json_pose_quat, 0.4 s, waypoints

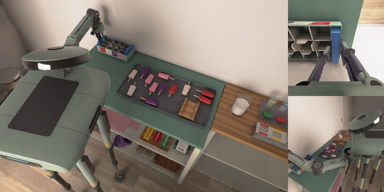R 897 161 93, 20 -4 -98, 24 97 0, 31. Base. Camera -385 -463 1124, 60 12 -79, 22 -98 2
{"arm": {"position": [0.897, 0.161, 0.093], "rotation": [0.102, 0.119, 0.988, -0.010], "gripper": 0.031}, "base": [0.000, 0.000, 0.000]}

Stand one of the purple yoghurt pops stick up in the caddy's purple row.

{"arm": {"position": [0.897, 0.161, 0.105]}}
